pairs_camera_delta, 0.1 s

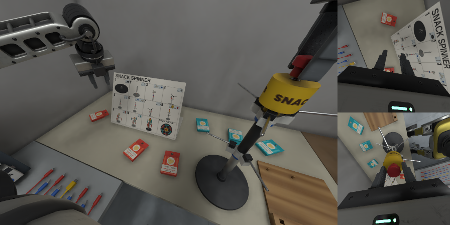R 211 -71 173, -1 77 64, -44 57 -69, 43. L -271 -118 451, -27 49 83, 77 -41 49, 36. Base. Head 20 40. Camera 504, 0 -77 -64

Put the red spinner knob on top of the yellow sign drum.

R: position x=+0 y=+0 z=+0 rotation rx=+0.0 ry=-1.7 rz=-1.4 | L: position x=+0 y=+0 z=+0 | base forward=+0 left=+0 turn_left=+0.0
